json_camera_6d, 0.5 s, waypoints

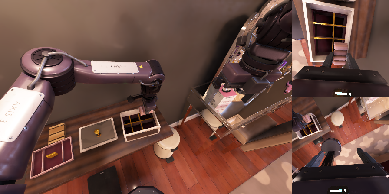R 255 7 372, 1 64 77, 100 -2 0, 110. L 1 62 664, -9 52 85, -27 -84 48, 43. Base. Head 0 47. Camera 1534, 1 -66 -75
{"right": {"position": [0.255, 0.007, 0.372], "rotation": [-0.015, -0.769, 0.640, 1.000, -0.016, 0.004], "gripper": 0.110}, "left": {"position": [0.001, 0.062, 0.664], "rotation": [-0.958, 0.190, -0.213, -0.272, -0.835, 0.478], "gripper": 0.043}, "base": [0.000, 0.000, 0.000], "head": [-0.001, 0.828]}

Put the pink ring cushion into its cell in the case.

{"right": {"position": [0.255, 0.007, 0.373], "rotation": [-0.015, -0.768, 0.640, 1.000, -0.016, 0.004], "gripper": 0.110}, "left": {"position": [-0.001, 0.068, 0.673], "rotation": [-0.958, 0.190, -0.214, -0.272, -0.835, 0.478], "gripper": 0.034}, "base": [0.000, 0.000, 0.000], "head": [-0.001, 0.828]}
